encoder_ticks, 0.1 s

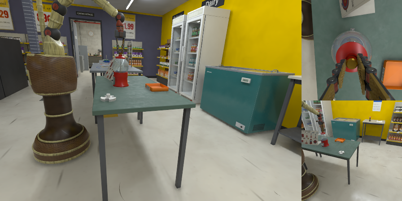R joints 37 24 12 90 0 54 65, 526 -370 1056, 0 0 -100, 98 -20 0, 26. Torso joints 254. Base. Camera -82 -1727 1050, 56 78 -29, 82 -57 4
2468,2320,2181,3077,2052,2659,2782,26,254,0,0,2048

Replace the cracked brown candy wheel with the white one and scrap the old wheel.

2467,2316,2185,3077,2051,2661,2470,15,254,0,0,2048
